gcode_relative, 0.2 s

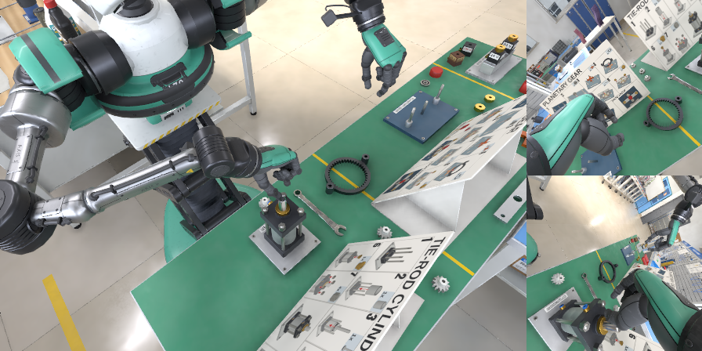R 461 26 175, 34 11 -93, -31 95 0, 11, tips 15 28 124, 15 65 126, 7 43 74, -10 40 66, -22 39 59. L 424 363 219, 1 0 -100, -100 10 -1, 11, tips 15 -28 124, 15 -65 125, 6 -43 74, -10 -40 66, -22 -39 59. Base. Camera 756 -223 733, -50 34 -80, 65 76 -8

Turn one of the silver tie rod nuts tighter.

T1 G91 G1 X-0.9 Y0.4 Z-1.4 A0.0 B0.0 C-4.5 S8.2
T1 M100 (thumb) -0.1 2.2 0.0
T1 M100 (index) 0.0 -1.6 0.8
